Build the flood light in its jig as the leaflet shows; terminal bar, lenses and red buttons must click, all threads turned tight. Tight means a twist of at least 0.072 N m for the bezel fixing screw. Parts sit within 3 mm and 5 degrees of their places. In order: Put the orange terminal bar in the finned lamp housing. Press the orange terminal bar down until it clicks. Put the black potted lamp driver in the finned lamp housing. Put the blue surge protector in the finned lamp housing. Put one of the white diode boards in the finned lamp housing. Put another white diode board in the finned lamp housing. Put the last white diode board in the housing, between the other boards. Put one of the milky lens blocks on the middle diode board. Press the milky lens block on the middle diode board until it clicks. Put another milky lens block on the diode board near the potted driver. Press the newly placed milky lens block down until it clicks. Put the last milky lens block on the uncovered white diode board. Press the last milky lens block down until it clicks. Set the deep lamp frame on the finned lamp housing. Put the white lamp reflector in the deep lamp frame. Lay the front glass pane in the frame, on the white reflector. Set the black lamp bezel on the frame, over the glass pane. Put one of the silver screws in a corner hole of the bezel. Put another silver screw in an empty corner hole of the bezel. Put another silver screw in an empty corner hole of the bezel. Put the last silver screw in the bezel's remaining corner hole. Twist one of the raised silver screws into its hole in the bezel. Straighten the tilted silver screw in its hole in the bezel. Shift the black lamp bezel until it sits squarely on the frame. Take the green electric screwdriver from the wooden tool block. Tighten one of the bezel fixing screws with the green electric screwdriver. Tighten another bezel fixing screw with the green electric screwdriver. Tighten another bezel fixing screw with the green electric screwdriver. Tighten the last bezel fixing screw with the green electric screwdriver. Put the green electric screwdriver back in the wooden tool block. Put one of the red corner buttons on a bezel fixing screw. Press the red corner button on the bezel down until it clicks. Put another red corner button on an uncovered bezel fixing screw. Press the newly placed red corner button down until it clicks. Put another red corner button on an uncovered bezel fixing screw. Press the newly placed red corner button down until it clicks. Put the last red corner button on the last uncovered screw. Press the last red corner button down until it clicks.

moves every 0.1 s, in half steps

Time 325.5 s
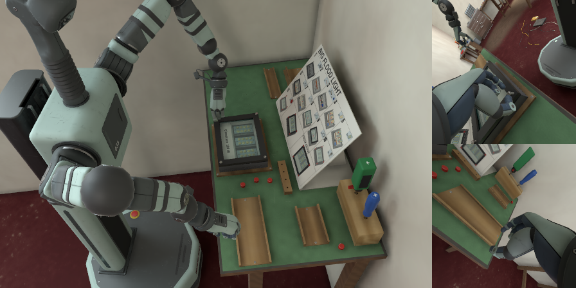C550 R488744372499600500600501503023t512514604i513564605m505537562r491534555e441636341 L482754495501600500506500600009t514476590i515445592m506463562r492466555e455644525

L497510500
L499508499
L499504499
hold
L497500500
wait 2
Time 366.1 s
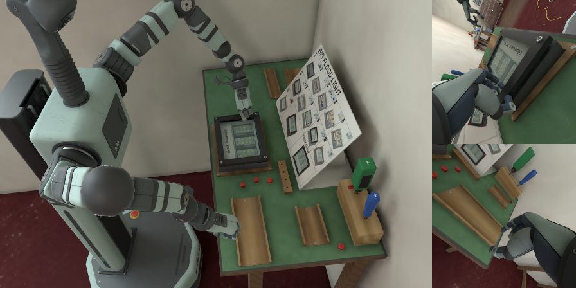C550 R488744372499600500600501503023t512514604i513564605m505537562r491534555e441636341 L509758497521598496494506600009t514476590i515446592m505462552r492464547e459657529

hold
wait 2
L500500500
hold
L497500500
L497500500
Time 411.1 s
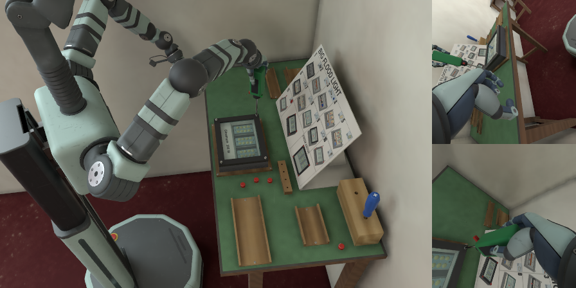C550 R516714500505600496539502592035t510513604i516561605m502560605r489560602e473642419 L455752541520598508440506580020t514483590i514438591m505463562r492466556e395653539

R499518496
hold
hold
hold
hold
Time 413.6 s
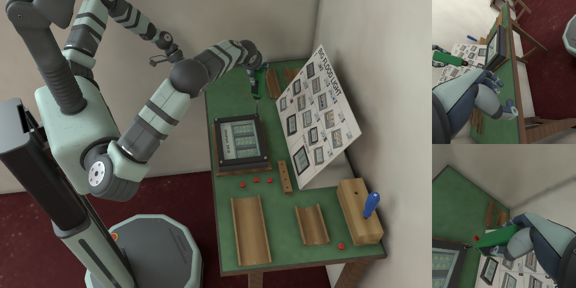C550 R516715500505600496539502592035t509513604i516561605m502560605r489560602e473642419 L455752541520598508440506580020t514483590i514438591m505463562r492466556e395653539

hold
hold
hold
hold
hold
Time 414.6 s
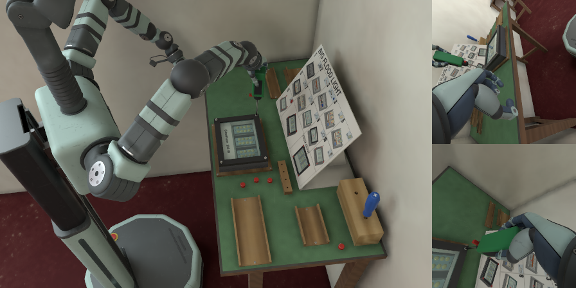C550 R516716500505600497538501593032t496513602i518556604m505560605r490564602e474642418 L455753541520598508440506580020t514483590i514438591m505463562r492466556e395653539

hold
Rt526555470m499480492r499489497
hold
Rt526556469r498489498
hold
Rt527556467
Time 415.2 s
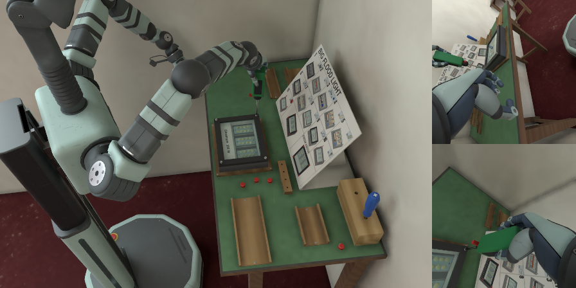C550 R516716500505600497537501593033t498512602i521555604m505560605r490565602e474642418 L455753541520598507440506580020t514483590i514438591m505463562r492466556e395652539

hold
hold
R499504493496498501500
R496500493496488501500
R496498493497478500500
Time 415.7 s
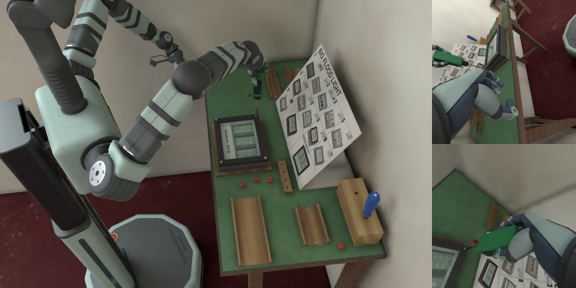C550 R516716500504600496530502596034t503512603i521556605m505560605r487563602e475643418 L455753541520598507440506580020t514483590i514438591m505463562r492466556e395652539

R496496490497472500500t523557466i496473488
R496496490497468500500
R496496493499468499500i497471486
R496494493500468500500
R496494493500470500500
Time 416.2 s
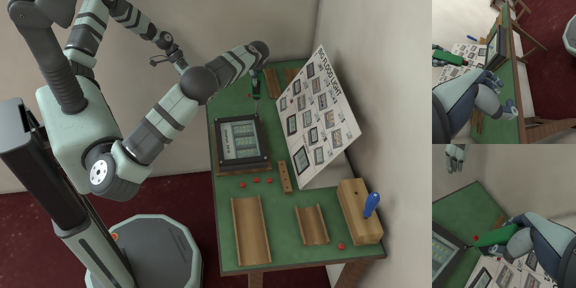C550 R516715499505600497502502600035t514512604i517560605m503560605r487559601e478646416 L455753541520598507440506580020t514483590i514438591m505463562r492466556e394652539

R496494493500472500500
R496494493500476500500t509555467i500467485r501495499
R496494493500478500500
R498494494500480500500
R498494494500482500500t502554468i501465484r501496499
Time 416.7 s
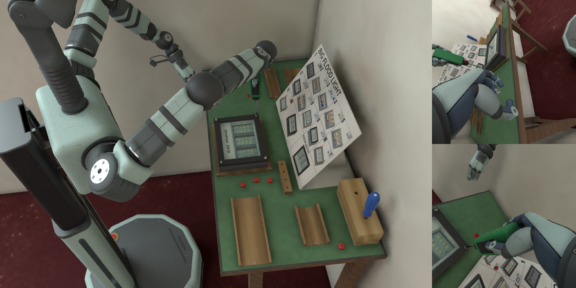C550 R516715499505600499476502597033t524515604i516562605m503558605r488555601e481650416 L455753541520598507440506580020t514483590i514438591m505463562r492466556e394652539

R498494494499486499500
R498494494499488499500t498553469r501497500
R498492494499488501500
R498492494499490501500
R496496493500490500500t495552469i502464483r501496499
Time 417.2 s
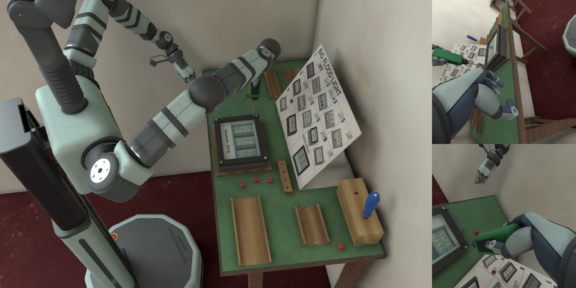C550 R516715498505600499465503594032t524515604i515562605m503558605r489554601e482654417 L455753541520598507440506580020t514483590i514438591m505463562r492466556e394652539

R496498496500492500500
R497498497500494500500
R497498497500496500500t494553469
hold
hold
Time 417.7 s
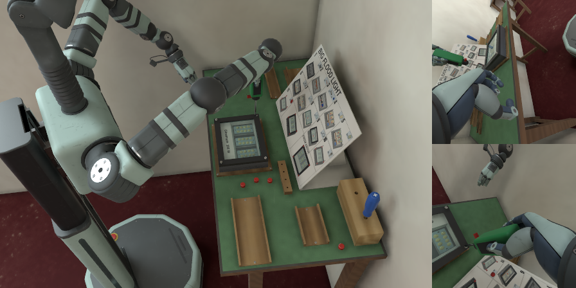C550 R516715498505600500461502592034t518514604i516562605m502559605r489556602e482656418 L455753541520598507440506580020t514483590i514438591m505463562r492466556e394652539

Rt497554469i501464484
hold
Rt499554468i500465484
R498494494t499550475i499470488m501481493r501492497
R498492494t501545481i499475491m501484493r501492498
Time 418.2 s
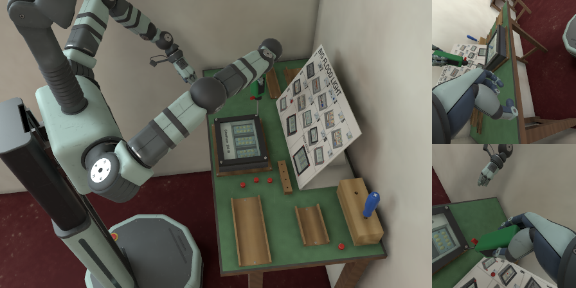C550 R516715498505600500461502592034t501512603i520557605m503560606r489563603e482656418 L455753541520598507440506580020t514483590i514438591m505463562r492466556e394652539

R499488496t505539487i498483494m501485494r501492498
R497484497t510535491i497487496m500487495r500492498
R486480496500506500500t512533492i499488496m500488496
R472474495501516499500t511532493i499489497r500493498
R449468494501532499500t509531493m500489496r500495499
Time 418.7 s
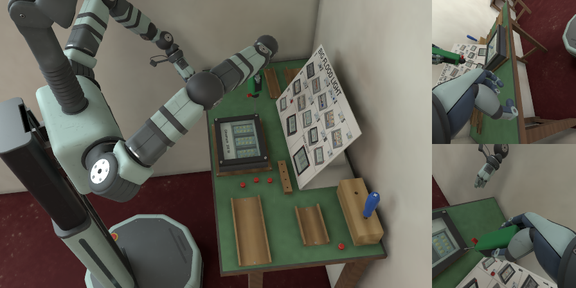C550 R513711498505600499466502594036t505511604i518559605m504560606r489562602e481650416 L455753541520598507440506580020t514483590i514438591m505463562r492466556e394652539

R425462494501546499500t506530493
R405466493500556500500t505529494m500490497
R394478492500560500500i500488497
R396494494500560500500t505529494e431438497
R405508493500556500500
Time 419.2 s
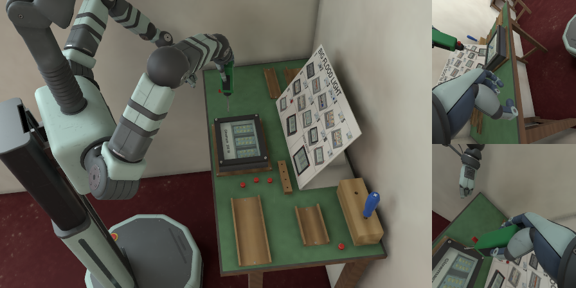C550 R488706497505600496519503598036t508511604i518560606m504560606r489561602e464627411 L455752541520598507440506580020t514483590i514438591m505463562r492466556e394652539

R427516493500546500500t504528494
R447518494500532500500
R466512495500520500500
R485508495
R495504497
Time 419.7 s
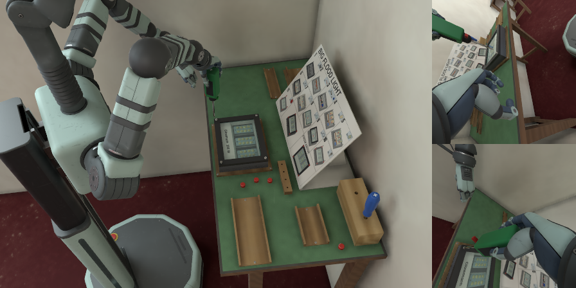C550 R478710496505600495539503592036t509511604i519560606m504560606r489561602e455624415 L455753541520598507440506580020t514483590i514438591m505463562r492466556e395652539

R500502497
hold
Rt504528494
hold
hold
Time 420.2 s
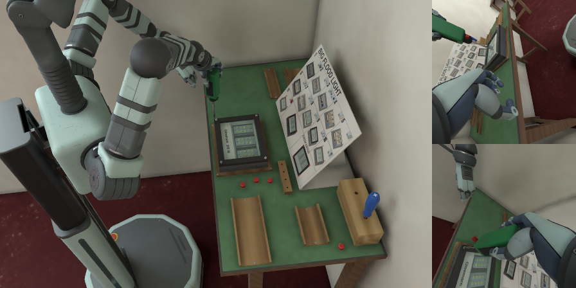C550 R478711496505600495539503592036t510511605i519560606m504560606r489560602e455624415 L455753541520598507440506580020t514483590i514438591m505463562r492466556e395652539

R497500497502500496500
R496504496505500493500
R496506496
R497502497
hold
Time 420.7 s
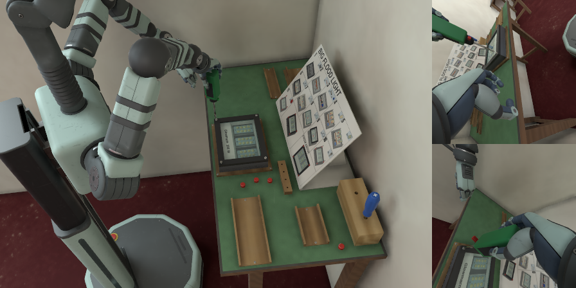C550 R478712496508600497539500592036t510511605i519560606m504560606r489560602e454624415 L455753541520598507440506580020t514483590i514438591m505463562r492466556e395652539

R500498497
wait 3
R499496496
R500498494
R502498496
hold
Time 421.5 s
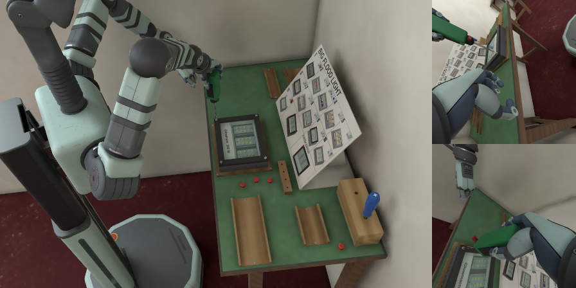C550 R479713496508600497539500592036t510511605i519560606m504560606r489560602e455624415 L455753541520598507440506580020t514483590i514438591m505463562r492466556e395652539

hold
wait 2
R497494497
hold
R497496497
R497500497
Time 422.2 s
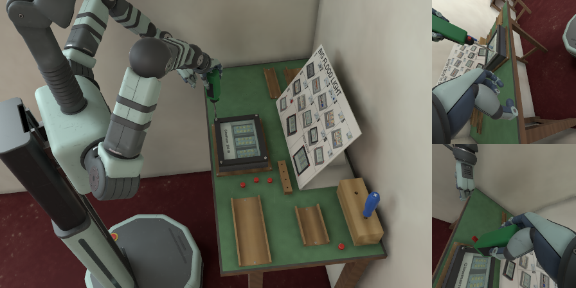C550 R479712496508600497539500592036t510511605i519560606m504560606r489560602e455624415 L455753541520598507440506580020t514483590i514438591m505463562r492466556e395652539

R497502497t504528494i498487496
R499502496
R499502496
R499502496
hold
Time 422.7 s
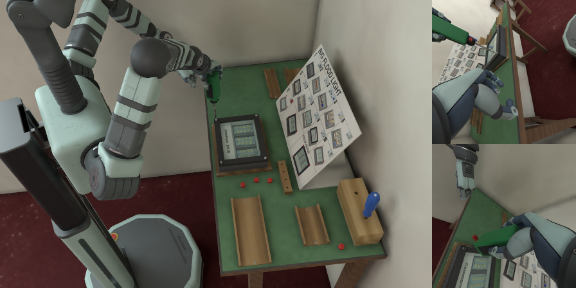C550 R479714496508600497539500592036t512511605i517561605m503560606r489560602e455624416 L455753541520598507440506580020t514483590i514438591m505463562r492466556e395652539

hold
Rt500527493m500490496r500498500
R499500499
hold
hold
R499494496
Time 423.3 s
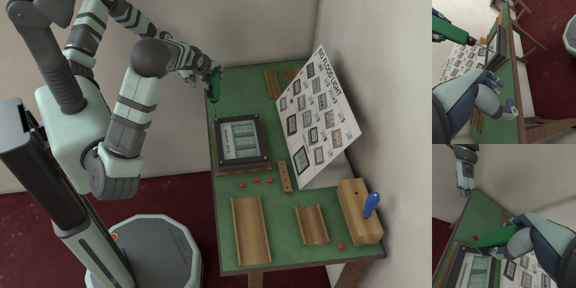C550 R478714496508600497539500592036t511511605i517561605m503560605r489560602e455625416 L455753541520598507440506580020t514483590i514438591m505463562r492466556e395652539

R499492496
R499488496
R499486496
R497488497t500527494i501486497
R499490499
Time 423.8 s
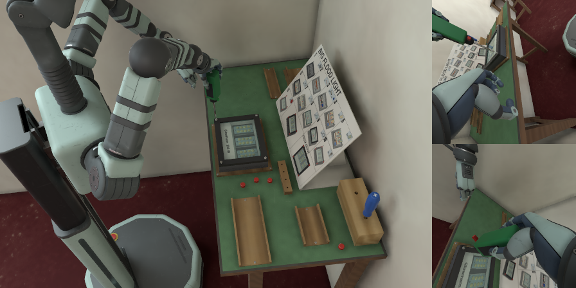C550 R478712495508600497539500592036t511511605i517561605m503560605r489560602e455624415 L455753541520598507440506580020t514483590i514438591m505463562r492466556e395652539

hold
hold
hold
R500496494
hold
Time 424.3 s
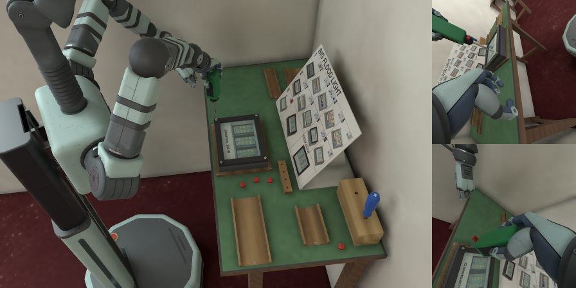C550 R479712496508600497539500592036t510511605i518560605m503560605r489560602e455624415 L455753541520598507440506580020t514483590i514438591m505463562r492466556e395652539

R500498494
R499500496
R499502496
R497504497
R497504497
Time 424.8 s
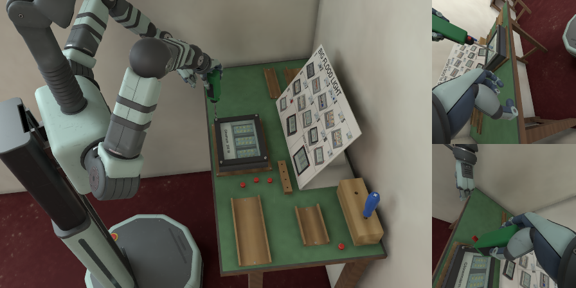C550 R479713495508600497539500592036t510511605i518560605m503560605r489560602e455624415 L455753541520598507440506580020t514483590i514438591m505463562r492466556e395652539

R499502499
R500500497
hold
hold
hold
R497500497t504542485i499479493m501486495r501495499
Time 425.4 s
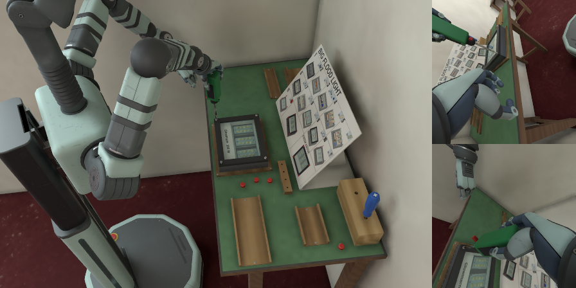C550 R479714495508600497539500592036t510511605i518560605m503560605r489560602e455624416 L455753541520598507440506580020t514483590i514438591m505463562r492466556e395652539

R497502497t508555470i499469486m501481492r501492498
R499504496t509556468i499468485m501480491
R499504496t509556468i499467485m500479491
R499506496r500491498
R497508497
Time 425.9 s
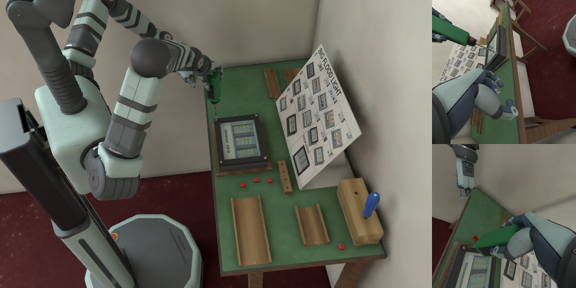C550 R479714495508600497539499592035t509512604i517560605m503560605r489560602e455625416 L455752541520598508440506580020t514483590i514438591m505463562r492466556e395652539

R500510497
R500512497
hold
hold
hold
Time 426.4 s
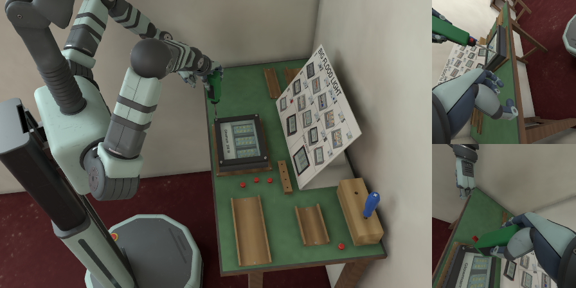C550 R479715496508600497539499592035t509512604i517560605m502560605r488560602e455625416 L455752541520598508440506580020t514483590i514438591m505463562r492466556e395653539

hold
hold
hold
hold
hold
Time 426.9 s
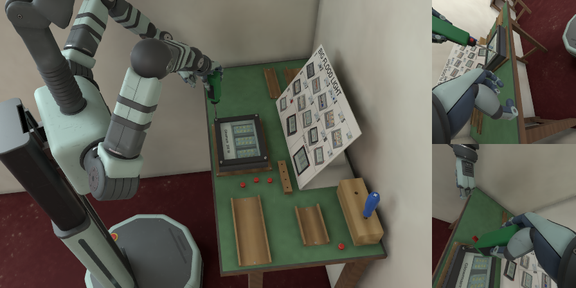C550 R479715496508600497539499592035t509512604i517560605m502560605r488560602e455625416 L455753541520598508440506580020t514483590i514438591m505463562r492466556e395653539

hold
hold
hold
hold
hold
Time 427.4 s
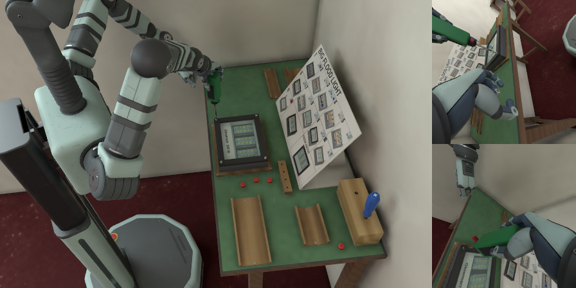C550 R479715496508600497539500592035t509512604i517560605m502560605r488560602e456625417 L455753541520598508440506580020t514483590i514438591m505463562r492466556e395653539

hold
hold
hold
hold
hold
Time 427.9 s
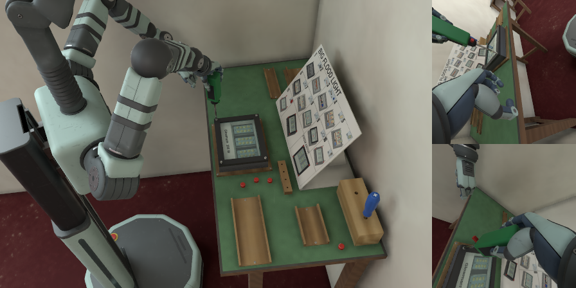C550 R479715496508600497539500592035t509512604i517560605m502560605r488560602e456625417 L455753541520598508440506580020t514483590i514438591m505463562r492466556e395653539

hold
hold
hold
hold
hold
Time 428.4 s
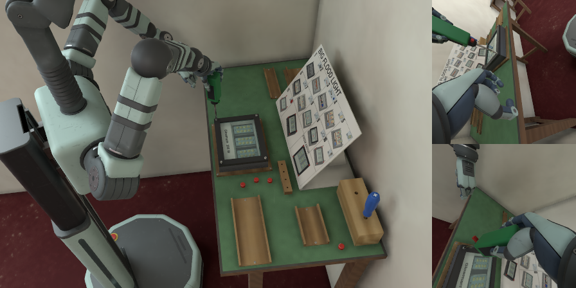C550 R479715496508600497539500592035t509512604i517560605m502560605r488560602e456625417 L455753541520598508440506580020t514483590i514438591m505463562r492466556e395653539

hold
hold
hold
hold
hold
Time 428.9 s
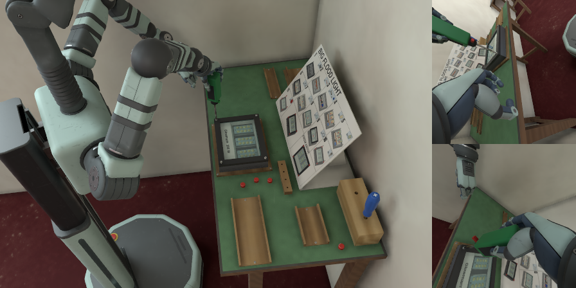C550 R479715496508600497539500592035t509512604i517560605m502560605r488560602e456625417 L455753541520598508440506580020t514483590i514438591m505463562r492466556e395653539

hold
hold
hold
hold
hold
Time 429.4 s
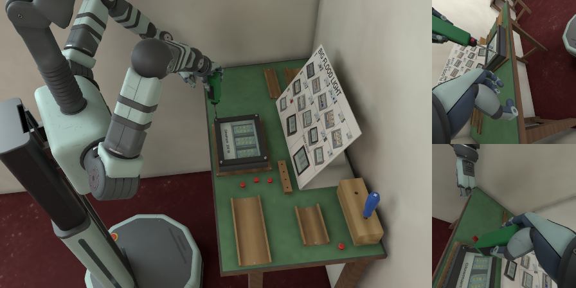C550 R479715496508600497539500592035t509512604i517560605m502560605r488560602e456625417 L455753541520598508440506580020t514483590i514438591m505463562r492466556e395653539

hold
hold
hold
hold
hold
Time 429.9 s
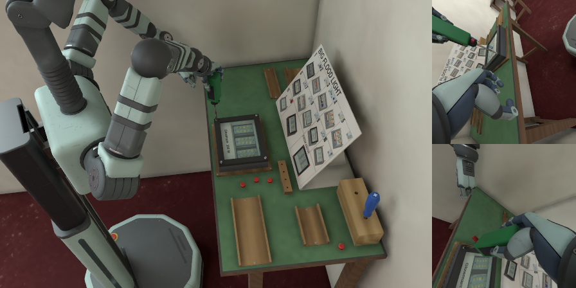C550 R479715496508600497539500592035t509512604i517560605m502560605r488560602e456625417 L455753541520598508440506580020t514483590i514438591m505463562r492466556e395652539

hold
hold
hold
hold
hold
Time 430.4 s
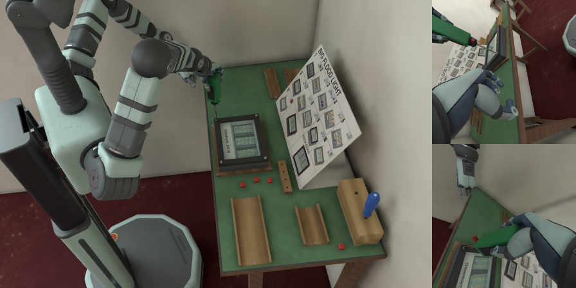C550 R479715496508600497539500592035t509512604i517560605m502560605r488560602e456625417 L455753541520598508440506580020t514483590i514438591m505463562r492466556e395652539

hold
hold
hold
hold
hold
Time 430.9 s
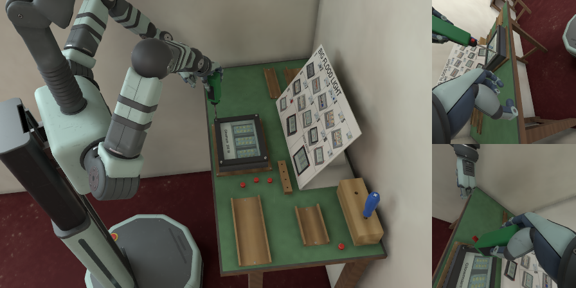C550 R479715496508600497539500592035t509512604i517560605m502560605r488560602e456625417 L455753541520598507440506580020t514483590i514438591m505463562r492466556e395652539

hold
hold
hold
R499506496
hold
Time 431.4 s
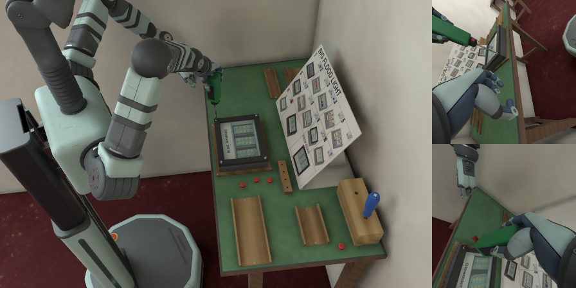C550 R479715496508600497539500592035t509512604i517560605m502560605r488560602e456625417 L455753541520598508440506580020t514483590i514438591m505463562r492466556e395652539

hold
hold
hold
R499506496
hold
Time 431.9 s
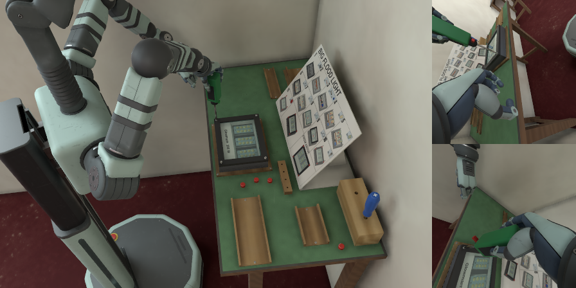C550 R479716496508600497539500592035t509512604i517560605m502560605r488560602e456625417 L455753541520598508440506580020t514483590i514438591m505463562r492466556e395653539

hold
hold
R499506496
hold
hold
